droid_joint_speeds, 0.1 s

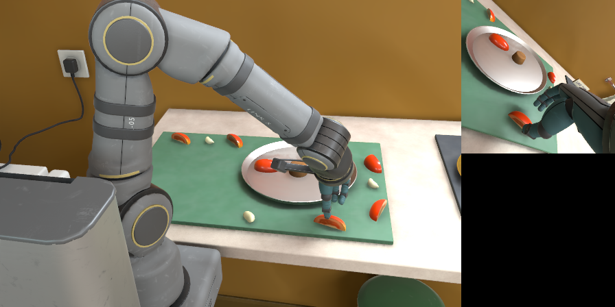R joints 30 3 -38 131 57 35 -95, 275 -292 937, 0 0 -100, 95 -31 0, 37, tips 13 15 105, 17 65 106, 3 64 106. Torso joints 533. Base. Camera -423 -284 1461, 83 22 -51, 22 -97 -5

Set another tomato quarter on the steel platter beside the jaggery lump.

[0.09, 0.27, 0.05, 0.02, 0.46, 0.05, -0.49, 0.65, 0.001, 0.029, 0.001, -0.003, -0.023, 0.000, 0.000, -0.024, 0.000, 0.000, 0.000, 0.000, 0.00]
